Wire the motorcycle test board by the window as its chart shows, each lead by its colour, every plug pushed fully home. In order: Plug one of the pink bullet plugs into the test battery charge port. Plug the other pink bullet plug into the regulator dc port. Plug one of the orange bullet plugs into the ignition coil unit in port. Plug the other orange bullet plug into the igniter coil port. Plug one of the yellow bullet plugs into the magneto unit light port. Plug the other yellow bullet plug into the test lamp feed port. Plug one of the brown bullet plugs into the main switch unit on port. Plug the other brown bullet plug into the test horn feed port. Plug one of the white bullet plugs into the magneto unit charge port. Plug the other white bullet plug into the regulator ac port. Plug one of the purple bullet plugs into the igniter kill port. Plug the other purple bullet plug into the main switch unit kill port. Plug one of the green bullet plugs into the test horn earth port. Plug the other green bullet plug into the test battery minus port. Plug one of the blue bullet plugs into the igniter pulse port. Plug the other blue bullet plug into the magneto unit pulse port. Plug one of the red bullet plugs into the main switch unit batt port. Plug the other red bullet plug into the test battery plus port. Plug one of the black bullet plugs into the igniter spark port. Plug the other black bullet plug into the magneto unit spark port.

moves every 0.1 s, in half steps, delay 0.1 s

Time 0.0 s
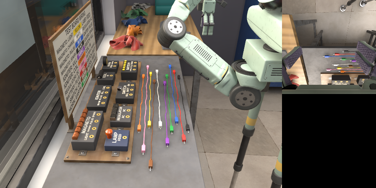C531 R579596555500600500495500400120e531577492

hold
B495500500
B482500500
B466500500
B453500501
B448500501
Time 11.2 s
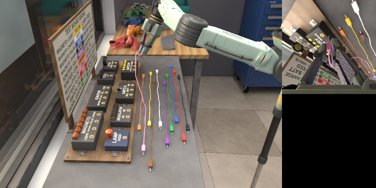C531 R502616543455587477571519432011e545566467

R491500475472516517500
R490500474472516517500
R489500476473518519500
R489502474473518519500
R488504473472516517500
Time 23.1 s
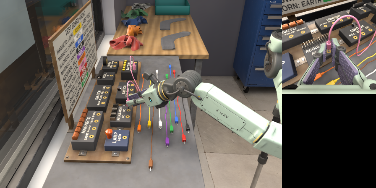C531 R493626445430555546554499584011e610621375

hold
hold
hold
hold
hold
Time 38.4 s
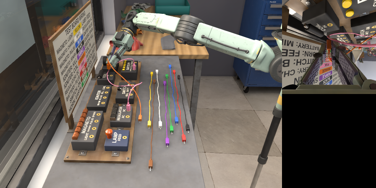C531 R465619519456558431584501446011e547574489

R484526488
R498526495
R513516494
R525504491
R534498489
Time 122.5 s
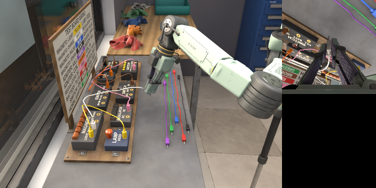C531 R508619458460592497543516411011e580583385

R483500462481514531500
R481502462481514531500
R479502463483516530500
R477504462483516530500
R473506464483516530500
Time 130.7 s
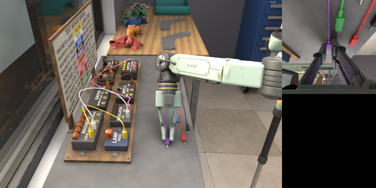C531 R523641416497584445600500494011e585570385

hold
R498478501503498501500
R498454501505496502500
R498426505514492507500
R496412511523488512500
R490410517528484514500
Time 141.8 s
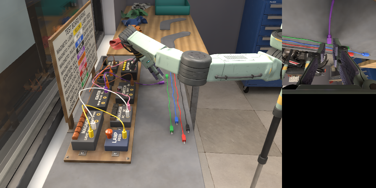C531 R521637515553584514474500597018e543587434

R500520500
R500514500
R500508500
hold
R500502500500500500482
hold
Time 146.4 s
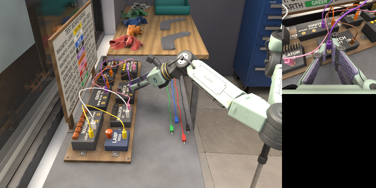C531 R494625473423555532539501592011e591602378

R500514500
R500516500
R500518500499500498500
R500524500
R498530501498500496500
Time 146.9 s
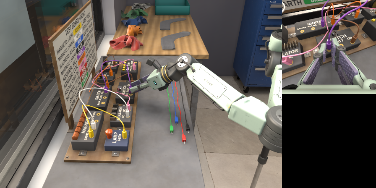C531 R494628473423555533539501592011e591605378

R498532501498500495500
R498530501
hold
hold
R500514500500498496500
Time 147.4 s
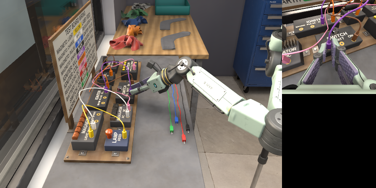C531 R494630473423554533540501592011e591607378

R500508500501498497510
R500504500499500498507
R500502500
hold
hold
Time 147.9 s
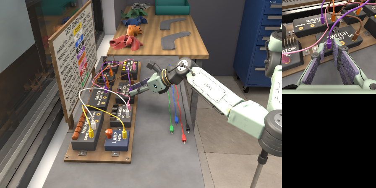C531 R494631473423554532539501592021e591607378

hold
hold
hold
hold
R513486494e512486492
R529472491500502500500e523472488
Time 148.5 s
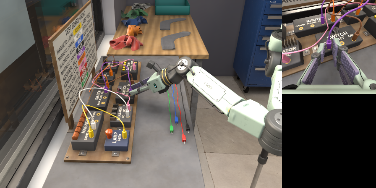C531 R494631473423555532539501592018e591607378

R544466506497510499500e523460488
R551470525494522496500
R548480540490530493500
R543490547490534491500
R535496550490534491500
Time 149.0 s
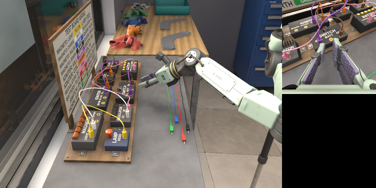C531 R507623479431559542554504584018e595594376

R532498551490534493500
R531500554490536493500
R531500554490536493500
R528502553490534493500
R529504555488534492500
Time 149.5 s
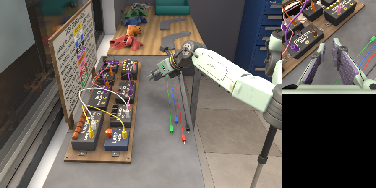C531 R514623491448567554576507565018e589587379

R529504555488534492500
R527504556490534493500
R527506556490534493500
R527508556490534493500
R525508557490534493500
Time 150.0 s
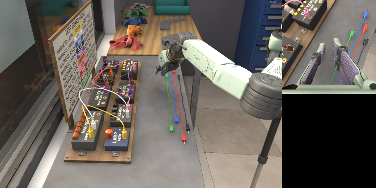C531 R522624506471575559593506537018e576584387

R525508557490534491500
R525512557490534491500
R525514557490532493500
R525522557491528495500
R524528553492522497500
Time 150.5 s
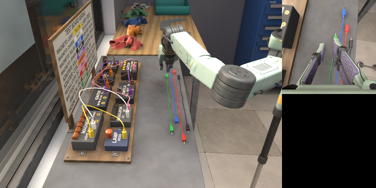C531 R529627522495582557600502506018e561585401

R517530534497512497500
R508526512
R501516502500500500500
hold
hold
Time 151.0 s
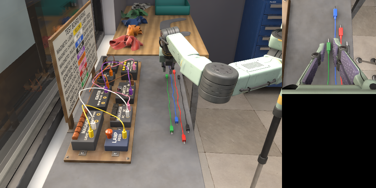C531 R532634529503584554600500495018e555587409

hold
R500512500
R500524500
R500528500
R500524500
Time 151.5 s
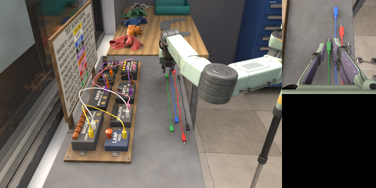C531 R532637529503584554600500495018e555589409

R500520500
R500516500
hold
hold
R500502500500500500482
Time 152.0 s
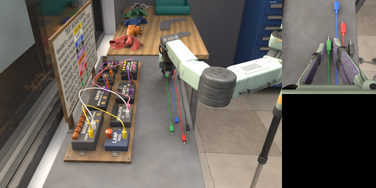C531 R532641529503584555600500495018e555590409

hold
hold
hold
hold
hold
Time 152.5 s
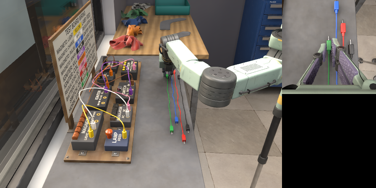C531 R532641529503584555600500495012e555590409

hold
hold
hold
hold
R501478502496500502500
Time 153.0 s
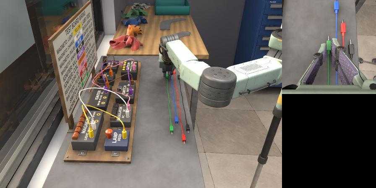C531 R532641529503584555600500495011e555590409

R503456507493502503500
R506444519484508509500
R505442531473514514500
R496446541468516517500
R484452549466516517500
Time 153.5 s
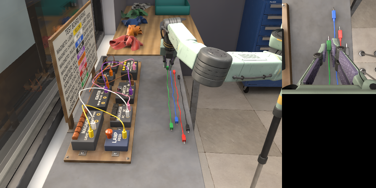C531 R532627535499592539599507486011e550574423

R473466547468514517500
R462474543469514518500e482468602
R454480538469516518500e481492600
R452484535469516518500e484504597
R449488532469516518500e490506594
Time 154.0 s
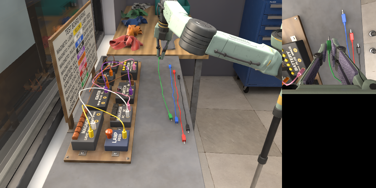C531 R524620545489598514594515470011e546566445

R447494528467516519500e498498593
R445496525467514519500
R444496523467514519500
R444498521469516518500
R443500519469516518500
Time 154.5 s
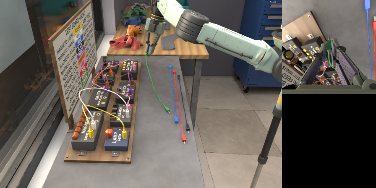C531 R509618553474596487586517453011e545565470

R441502515469516518500
R443504515467516519500
R443506515470516520500
R442508513470516520500
R441508509469516518500
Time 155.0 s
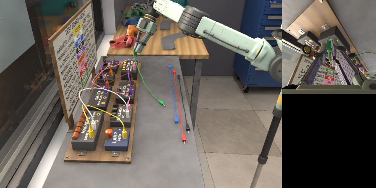C531 R494618557456583465576514436011e550566491

R442510508469518518500
R442512506467518519500
R441512505467516519500
R435514503472514517500
R434516499476514515500
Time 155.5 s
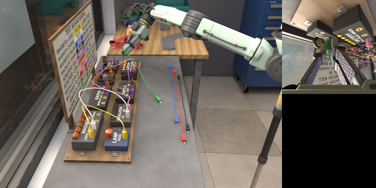C531 R479620559439562451565504424011e556574507

R455524496484510509500
R480528496
R492520497
hold
hold
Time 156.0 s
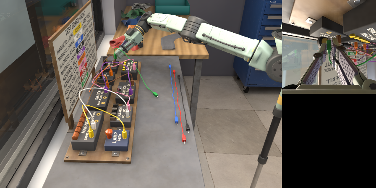C531 R471625559433554449561500420011e557582512

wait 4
R500502500
hold
hold
hold
R500504500497500499500
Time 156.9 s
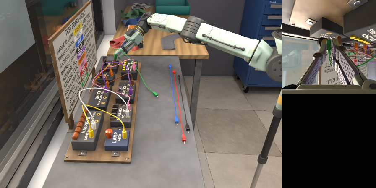C531 R471625559433554449561500420011e557582512

R500510500494500501500
R500514500
R500514500
R500516500501500497500
R499524498
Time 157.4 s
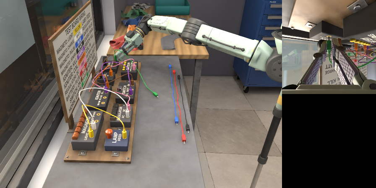C531 R471627559433553448560498420011e558584514

R499532498503500497500
R498534496
R497532497502500495500
hold
hold
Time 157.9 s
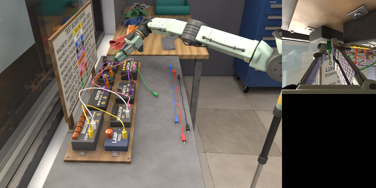C531 R471630559433553448561499420011e558585513

R499516498498500496500
R500508500497500499510
R500506500499500498507
R499502498
hold
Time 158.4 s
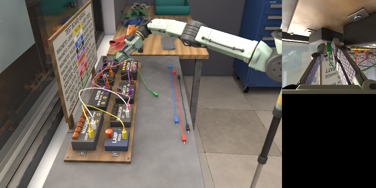C531 R471631558433553448561498421018e558586514

R500496500500500500500
hold
hold
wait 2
R513486510
R529472516500498500500
